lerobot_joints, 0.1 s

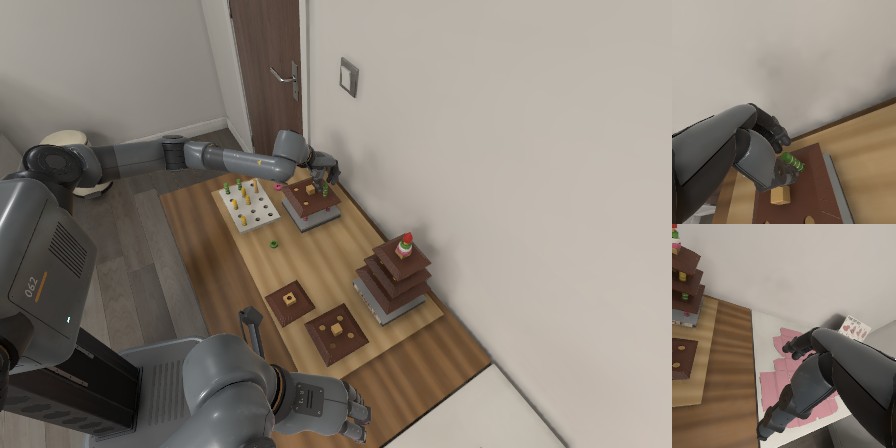R joints 62 96 -42 102 -100 76 -137, 562 -340 1095, 0 -1 -100, 96 -30 0, 96, tips 17 -13 122, 29 106 123, 6 107 125, -18 107 121. L joints 49 48 -39 87 30 -84 69, 716 289 949, 7 -1 -100, -85 -53 -5, 30, tips 16 -23 124, 26 -70 124, 6 -69 125, -13 -40 66. Torso joints 604. Base. Camera 530 -440 1664, 19 61 -77, 97 -24 5
{"right_j1.pos": 61.9, "right_j2.pos": 96.0, "right_j3.pos": -42.3, "right_j4.pos": 101.8, "right_j5.pos": -100.0, "right_j6.pos": 76.4, "right_j7.pos": -137.5, "right_grip.pos": 100, "right_thumb_x.pos": 16.9, "right_thumb_y.pos": -12.7, "right_thumb_z.pos": 121.9, "right_index_x.pos": 29.1, "right_index_y.pos": 106.0, "right_index_z.pos": 123.5, "right_middle_x.pos": 5.6, "right_middle_y.pos": 107.0, "right_middle_z.pos": 124.6, "right_ring_x.pos": -18.0, "right_ring_y.pos": 106.8, "right_ring_z.pos": 121.1, "left_j1.pos": 49.4, "left_j2.pos": 47.6, "left_j3.pos": -38.8, "left_j4.pos": 87.2, "left_j5.pos": 29.8, "left_j6.pos": -83.8, "left_j7.pos": 68.8, "left_grip.pos": 31, "left_thumb_x.pos": 16.5, "left_thumb_y.pos": -23.3, "left_thumb_z.pos": 123.5, "left_index_x.pos": 25.6, "left_index_y.pos": -70.1, "left_index_z.pos": 124.4, "left_middle_x.pos": 5.6, "left_middle_y.pos": -68.8, "left_middle_z.pos": 125.0, "left_ring_x.pos": -13.1, "left_ring_y.pos": -40.2, "left_ring_z.pos": 66.1, "t1.pos": 603.8, "forward.pos": 0.0, "left.pos": 0.0, "turn_left.pos": 0.0}

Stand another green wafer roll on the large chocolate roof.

{"right_j1.pos": 61.7, "right_j2.pos": 96.4, "right_j3.pos": -42.2, "right_j4.pos": 102.0, "right_j5.pos": -99.8, "right_j6.pos": 76.1, "right_j7.pos": -137.6, "right_grip.pos": 100, "right_thumb_x.pos": 16.8, "right_thumb_y.pos": -12.7, "right_thumb_z.pos": 121.9, "right_index_x.pos": 29.1, "right_index_y.pos": 105.9, "right_index_z.pos": 123.5, "right_middle_x.pos": 5.6, "right_middle_y.pos": 107.0, "right_middle_z.pos": 124.6, "right_ring_x.pos": -18.0, "right_ring_y.pos": 106.8, "right_ring_z.pos": 121.1, "left_j1.pos": 50.1, "left_j2.pos": 48.0, "left_j3.pos": -38.0, "left_j4.pos": 88.1, "left_j5.pos": 30.5, "left_j6.pos": -85.4, "left_j7.pos": 68.3, "left_grip.pos": 30, "left_thumb_x.pos": 16.5, "left_thumb_y.pos": -23.5, "left_thumb_z.pos": 123.6, "left_index_x.pos": 25.6, "left_index_y.pos": -69.1, "left_index_z.pos": 124.4, "left_middle_x.pos": 5.6, "left_middle_y.pos": -68.9, "left_middle_z.pos": 125.0, "left_ring_x.pos": -13.3, "left_ring_y.pos": -39.8, "left_ring_z.pos": 66.2, "t1.pos": 603.9, "forward.pos": 0.0, "left.pos": 0.0, "turn_left.pos": 0.0}
